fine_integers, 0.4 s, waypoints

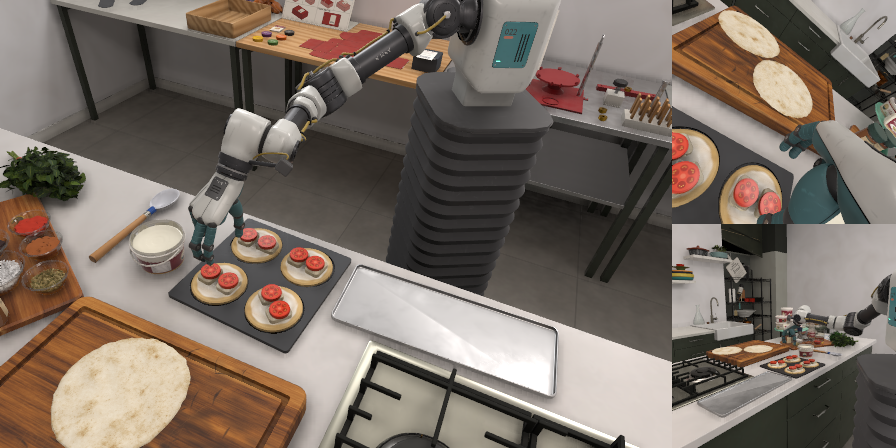R 453 -685 132, 0 -1 -100, 79 -62 0, 75, tips 15 1 124, 24 92 125, 6 91 125, -10 40 65, -22 40 58. Base. Camera 1139 -579 758, -76 12 -64, 11 99 6
45327,-68504,13180,28222,13691,-37,7521,1516,139,12443,2396,9194,12508,618,9128,12504,-958,4029,6502,-2176,4005,5813,0,0,0

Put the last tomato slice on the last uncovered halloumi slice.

45350,-68455,15281,28248,13716,-33,7485,1525,81,12442,2390,9245,12506,612,9139,12502,-959,4032,6578,-2083,3901,5965,10,15,2
